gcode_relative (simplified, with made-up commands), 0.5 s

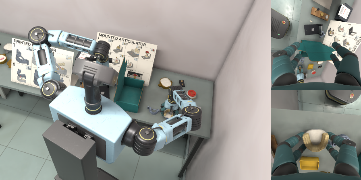R 543 -204 866, 0 0 -100, -35 94 0, 53, tips 19 -35 131, 19 35 131, -19 34 131, -19 -34 131. L 394 190 1169, 29 18 -94, 79 50 35, 82, tips 19 49 131, 19 -49 131, -19 -49 131, -19 50 131. Base. Camera -414 -388 2193, 58 27 -77, 50 -86 8

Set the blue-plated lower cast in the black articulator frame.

T1 G91 G1 X0.2 Y-0.5 Z84.5 A0.0 B-0.3 C-22.5 S38.5
T2 G91 G1 X0.0 Y0.0 Z0.0 A0.0 B0.0 C0.0 S82.4
